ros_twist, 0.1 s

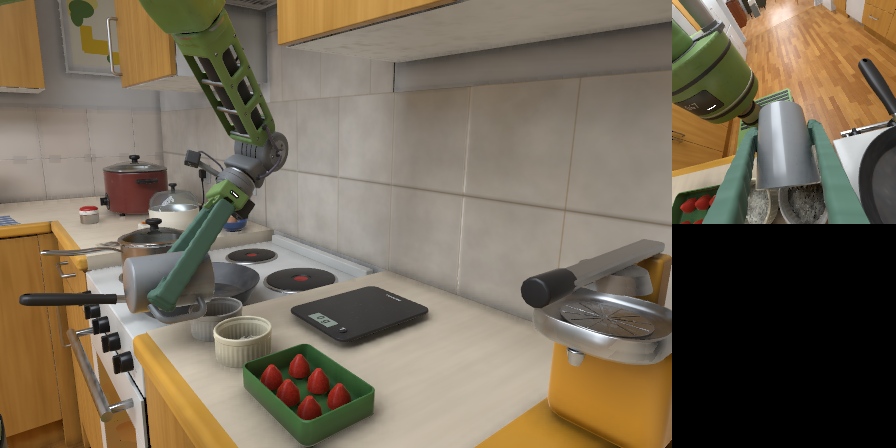R 410 312 91, -70 -17 -69, 2 97 -26, 96. Camera 227 -391 351, 60 77 -21, 79 -61 1

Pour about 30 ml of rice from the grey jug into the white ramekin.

twist: {linear: {x: -0.005, y: 0.001, z: 0.000}, angular: {x: -0.06, y: -0.15, z: 0.00}}
gripper: {position: 0.087}
